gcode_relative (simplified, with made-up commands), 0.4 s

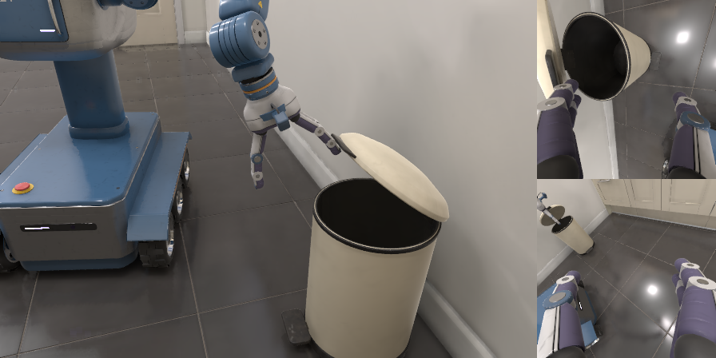R 620 -321 556, 32 77 -55, 80 -53 -28, 126, tips 0 -75 146, 12 74 147, -12 74 147. L 473 550 461, -3 40 -92, 16 -90 -40, 126, tips 0 75 146, 12 -74 147, -12 -74 147. Camera 1122 465 814, -86 5 -51, 5 100 1

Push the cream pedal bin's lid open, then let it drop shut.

T2 G91 G1 X-10.2 Y58.9 Z62.3 A1.1 B2.5 C0.9 S126.1
